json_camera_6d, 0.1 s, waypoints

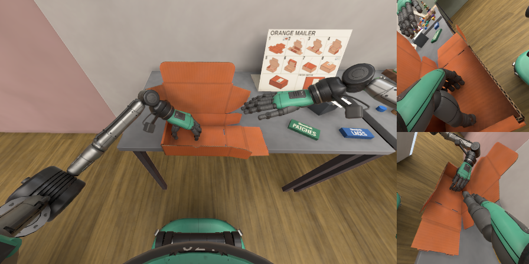R 256 -37 477, -13 57 81, -96 -29 5, 29, tips 56 104 74, 26 143 97, 4 152 103, -18 144 98, -40 122 86. L -52 23 562, 1 60 80, -100 -1 2, 68, tips 15 -5 125, 21 -90 125, 4 -87 125, -13 -88 122, -27 -88 109. Base. Head 0 43. Camera 1255, 0 -61 -79
{"right": {"position": [0.256, -0.037, 0.477], "rotation": [-0.261, 0.769, -0.583, -0.956, -0.288, 0.049], "gripper": 0.029, "thumb": [0.056, 0.104, 0.074], "index": [0.026, 0.143, 0.097], "middle": [0.004, 0.152, 0.103], "ring": [-0.018, 0.144, 0.098], "little": [-0.040, 0.122, 0.086]}, "left": {"position": [-0.052, 0.023, 0.562], "rotation": [-0.019, 0.798, -0.603, -1.000, -0.012, 0.016], "gripper": 0.068, "thumb": [0.015, -0.005, 0.125], "index": [0.021, -0.090, 0.125], "middle": [0.004, -0.087, 0.125], "ring": [-0.013, -0.088, 0.122], "little": [-0.027, -0.088, 0.109]}, "base": [0.000, 0.000, 0.000], "head": [0.001, 0.751]}

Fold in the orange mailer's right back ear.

{"right": {"position": [0.296, -0.038, 0.541], "rotation": [-0.378, 0.739, -0.558, -0.917, -0.380, 0.119], "gripper": 0.030, "thumb": [0.055, 0.103, 0.075], "index": [0.026, 0.144, 0.097], "middle": [0.004, 0.153, 0.102], "ring": [-0.018, 0.144, 0.098], "little": [-0.040, 0.122, 0.085]}, "left": {"position": [-0.054, 0.030, 0.571], "rotation": [-0.015, 0.791, -0.612, -1.000, -0.013, 0.009], "gripper": 0.053, "thumb": [0.016, -0.015, 0.125], "index": [0.021, -0.084, 0.125], "middle": [0.004, -0.085, 0.125], "ring": [-0.013, -0.088, 0.122], "little": [-0.028, -0.091, 0.109]}, "base": [0.000, 0.000, 0.000], "head": [0.004, 0.747]}
